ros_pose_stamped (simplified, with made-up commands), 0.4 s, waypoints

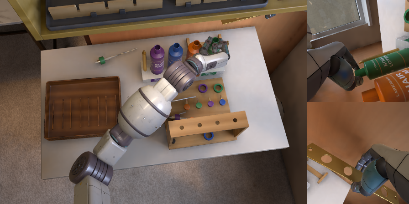R 910 -425 268, 4 1 -100, 99 14 5, 40, tips 21 28 153, 30 88 155, 6 88 154. L 821 -228 216, 91 -27 -30, 27 96 -4, 6, tips 21 -39 153, 24 -76 155, 9 -56 79. Base. Camera 263 77 1195, 33 -4 -94, -13 -99 0
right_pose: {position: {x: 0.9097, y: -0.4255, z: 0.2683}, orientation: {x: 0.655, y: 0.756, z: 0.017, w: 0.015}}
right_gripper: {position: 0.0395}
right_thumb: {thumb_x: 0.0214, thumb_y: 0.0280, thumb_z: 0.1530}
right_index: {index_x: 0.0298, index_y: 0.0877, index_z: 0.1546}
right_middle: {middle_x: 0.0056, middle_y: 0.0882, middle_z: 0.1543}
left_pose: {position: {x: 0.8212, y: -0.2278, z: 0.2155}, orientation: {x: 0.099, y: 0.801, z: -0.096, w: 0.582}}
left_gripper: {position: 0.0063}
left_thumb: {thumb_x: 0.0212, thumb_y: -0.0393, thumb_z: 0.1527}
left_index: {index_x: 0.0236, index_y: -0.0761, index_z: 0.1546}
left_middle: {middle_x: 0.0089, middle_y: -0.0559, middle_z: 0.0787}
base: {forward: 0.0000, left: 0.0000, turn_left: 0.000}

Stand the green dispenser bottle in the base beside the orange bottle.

right_pose: {position: {x: 0.9089, y: -0.4245, z: 0.2699}, orientation: {x: 0.657, y: 0.753, z: 0.018, w: 0.017}}
right_gripper: {position: 0.0246}
right_thumb: {thumb_x: 0.0254, thumb_y: 0.0646, thumb_z: 0.1409}
right_index: {index_x: 0.0291, index_y: 0.0626, index_z: 0.1474}
right_middle: {middle_x: 0.0065, middle_y: 0.0754, middle_z: 0.1503}
left_pose: {position: {x: 0.8198, y: -0.2274, z: 0.2092}, orientation: {x: 0.098, y: 0.803, z: -0.093, w: 0.581}}
left_gripper: {position: 0.0000}
left_thumb: {thumb_x: 0.0263, thumb_y: -0.0750, thumb_z: 0.1379}
left_index: {index_x: 0.0301, index_y: -0.0419, index_z: 0.1388}
left_middle: {middle_x: 0.0088, middle_y: -0.0551, middle_z: 0.0787}
base: {forward: 0.0005, left: 0.0006, turn_left: 0.000}
